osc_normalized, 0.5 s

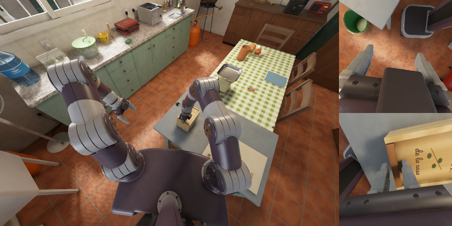R 451 -62 142, -1 0 -100, 86 -52 -1, 30. L 360 301 306, -5 -40 -92, -99 14 0, 94. Base. Camera 11 9 947, 52 6 -85, 11 -99 0

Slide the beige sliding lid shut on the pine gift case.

[0.002, -0.006, 0.112, -0.005, -0.001, 0.000, 0.37, 0.000, 0.000, 0.000, 0.000, 0.000, 0.000, -1.00, 0.000, 0.000, 0.000]
